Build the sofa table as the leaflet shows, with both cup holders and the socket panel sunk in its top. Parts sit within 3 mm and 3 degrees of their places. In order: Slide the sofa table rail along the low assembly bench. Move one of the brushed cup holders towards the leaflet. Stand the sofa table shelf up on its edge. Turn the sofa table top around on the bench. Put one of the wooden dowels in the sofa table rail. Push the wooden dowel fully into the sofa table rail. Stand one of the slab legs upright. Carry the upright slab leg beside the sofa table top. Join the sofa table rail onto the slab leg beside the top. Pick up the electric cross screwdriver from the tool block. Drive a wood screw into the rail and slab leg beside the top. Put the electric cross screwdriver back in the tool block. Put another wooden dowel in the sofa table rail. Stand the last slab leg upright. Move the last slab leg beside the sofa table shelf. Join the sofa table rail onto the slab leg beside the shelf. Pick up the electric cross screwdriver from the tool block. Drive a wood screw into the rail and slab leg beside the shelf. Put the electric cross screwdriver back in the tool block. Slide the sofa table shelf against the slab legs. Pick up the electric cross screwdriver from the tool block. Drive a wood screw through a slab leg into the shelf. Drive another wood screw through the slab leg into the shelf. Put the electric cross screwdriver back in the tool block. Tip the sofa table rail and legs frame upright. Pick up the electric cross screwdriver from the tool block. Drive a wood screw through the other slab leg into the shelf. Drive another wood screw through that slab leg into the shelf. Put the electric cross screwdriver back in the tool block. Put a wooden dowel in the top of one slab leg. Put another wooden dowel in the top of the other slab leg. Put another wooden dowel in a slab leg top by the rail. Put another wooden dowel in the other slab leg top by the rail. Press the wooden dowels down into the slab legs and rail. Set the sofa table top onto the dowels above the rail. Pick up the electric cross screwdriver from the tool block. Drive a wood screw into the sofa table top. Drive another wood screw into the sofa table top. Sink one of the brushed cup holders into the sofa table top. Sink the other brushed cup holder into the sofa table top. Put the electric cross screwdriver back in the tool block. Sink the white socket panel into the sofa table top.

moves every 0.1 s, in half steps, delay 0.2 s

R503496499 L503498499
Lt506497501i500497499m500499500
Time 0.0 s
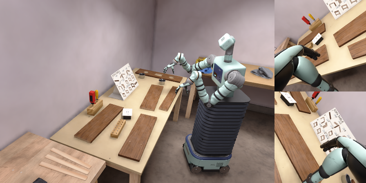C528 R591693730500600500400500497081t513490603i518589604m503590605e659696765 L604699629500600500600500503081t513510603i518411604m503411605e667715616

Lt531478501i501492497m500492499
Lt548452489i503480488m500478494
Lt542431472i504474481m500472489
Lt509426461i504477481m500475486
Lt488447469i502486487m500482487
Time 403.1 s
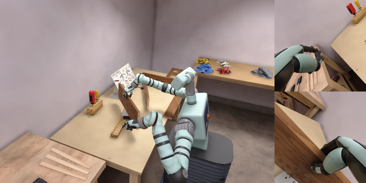C528 R485707613493600499407493465014t512524605i518550606m503551605e570696646 L492679468476597510589526462000t528435579i524408602m505466554e552690404

R559492532498468499500
R559492532501466498500t504522492i499484493
R557492531501466498500
R557492531499468497500
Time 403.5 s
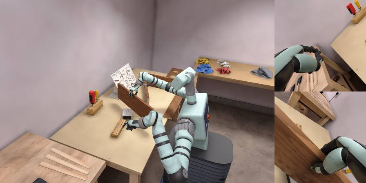C528 R498707620493600496418492443014t512524605i518550606m503551605e580698653 L492679468476597510589526462000t528435579i524408602m505466554e552690404

R557494531499468497500
R555496531500468500500
R554496528500470500500
R550502527499472497500
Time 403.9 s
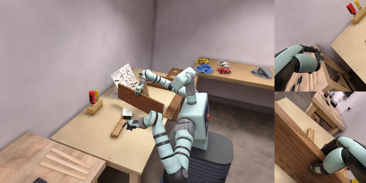C528 R510707627495600495435493424014t514524605i517550606m503551605e589697657 L492679468476597510589526462000t528435579i524408602m505466554e552690404

R543510522499476497500
R532516517501482498500
R525520512501486498500
R518520508498490499500
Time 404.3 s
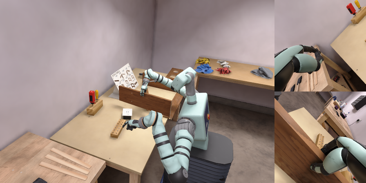C528 R520710632496600494451493413014t514524605i517550606m503551605e596698659 L493679468476597510589526462000t528435579i524408602m505466554e552689404

R511518504
R506512500500498500500t502522492m501495498
R503508499
R503500499
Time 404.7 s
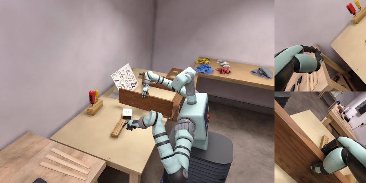C528 R523716634497600493456492410014t514524605i517550606m503551605e599700659 L493679468476597510589526462000t528435579i524408602m505466554e552689404

hold
hold
hold
hold
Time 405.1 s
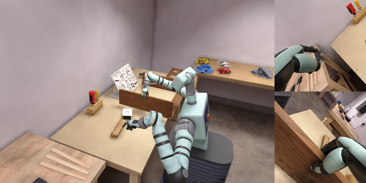C528 R523717634497600493457493410014t513524605i517550606m504551605e599702659 L492679468476597510589526462000t528435579i524408602m505466554e552689404

R501492496
hold
hold
hold
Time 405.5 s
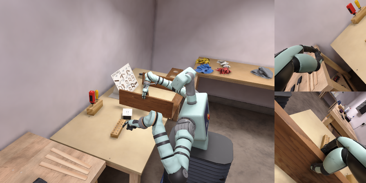C528 R523717634497600493457493410014t513524605i517550606m504551605e599702659 L493679468476597510589526462000t528435579i524408602m505466554e552689404

R504496501502500501500
R506500506503500503500
R508500507503498503500
R508500507
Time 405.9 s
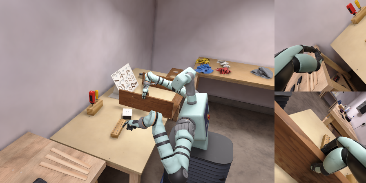C528 R523717634497600494457493410014t513524605i517550606m504551605e599702659 L493679468476597510589526462000t528435579i524408602m505466554e552689404

hold
hold
R503492499
hold
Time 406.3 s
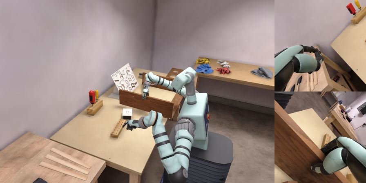C528 R524719635495600495458494410014t513524605i517550606m504551605e601703659 L493679468476597510589526462000t528435579i524408602m505466554e552689404

hold
R503496499
R503502499501500503500
R503510499
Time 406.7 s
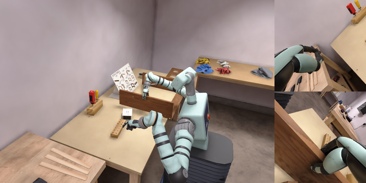C528 R524719635495600495458494410014t513524605i517550606m504551605e601703659 L493679468476597510589526462000t528435579i524408602m505466554e552689404

R503516499
R503518499
R503518499500502500500
R503514499
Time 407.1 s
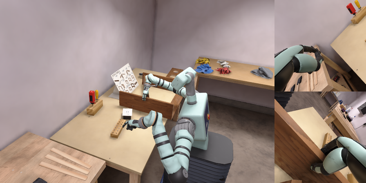C528 R524724635494600496458494410014t513524605i517550606m504551605e602705658 L493679468476597510589526462000t528435579i524408602m505466554e552689404

R503508499e498518493
R503502499e496514492
R503498499e497506497
Re498502499
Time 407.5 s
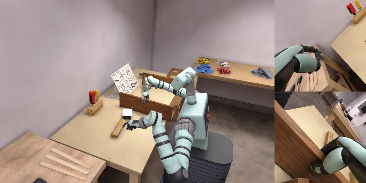C528 R524728635494600495457493410014t513524605i517550606m504551605e602709657 L493679468476597510589526462000t528435579i524408602m505466554e552689404

hold
hold
hold
R503500499t501517495i500488496m500497499
Rt500506499i500496499m500499500
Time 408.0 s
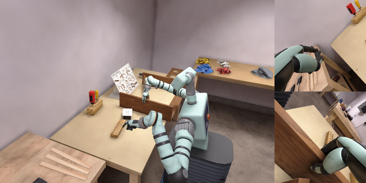C528 R524728635494600496457494410014t513524605i517550606m504551605e602710657 L493679468476597510589526462000t528435579i524408602m505466554e552689404

Rt500499500i500501500m500501500
Rt500499500i499501500m500501500
Rt500499500i500502500m500502500
R502498501t500498500i500502500m500503500
Rt500495500i500507500m500506500
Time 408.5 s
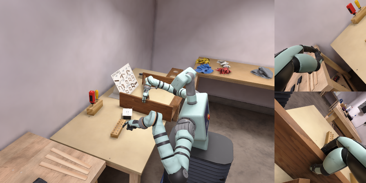C528 R524729635494600496457494410018t513522605i517552606m504552605e602710657 L493679468476597510589526462000t528435579i524408602m505466554e552689404

Rt500495499i500507499
Rt500499499m500504500
hold
hold
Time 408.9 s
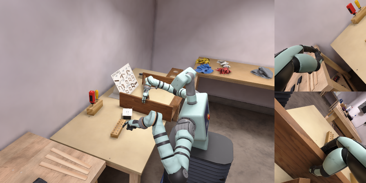C528 R524729635494600496457494410028t513518605i517558605m504558605e602710657 L493679468476597510589526462000t528435579i524408602m505466554e552689404

Rt500501500
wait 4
R502498501
hold
hold
hold
Rt500495500i500505500m500505500
hold
Rt500496500
Ri500501500
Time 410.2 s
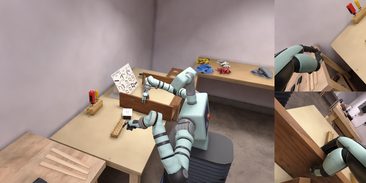C528 R524729636494600496457494410029t513518604i517561605m504560605e602710657 L493679468476597510589526462000t528435579i524408602m505466554e552689404

hold
hold
R502490501
R502480501
R503466499
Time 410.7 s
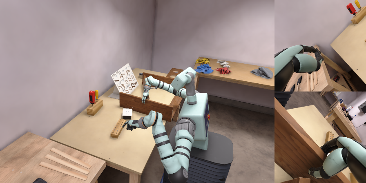C528 R524729636494600496457494410037t513515604i517564605m504564605e602710657 L493679468476597510589526462000t528435579i524408602m505466554e552689404

R503456499
R503450499
R503452499
R502462501
